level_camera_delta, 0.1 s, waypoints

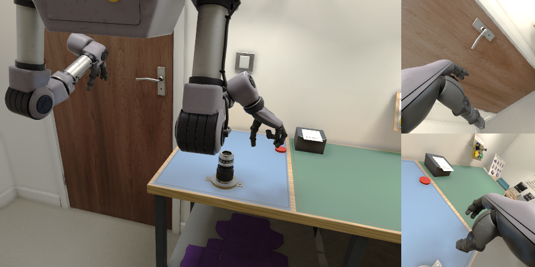R 236 389 835, 1 100 0, 99 -1 11, 64, tips 15 7 125, 24 86 126, 5 86 126, -11 40 66, -27 38 60. L -431 292 1165, -25 94 24, -23 18 -96, 96, tips 15 12 123, 26 -105 124, 5 -106 125, -16 -106 122, -40 -102 103. Base. Camera 544, 2 40 92, 100 -5 0

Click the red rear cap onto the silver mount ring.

R565546617500428500511t500494500i501506500m500506500r500500500l500500500 L500500500 B500500500
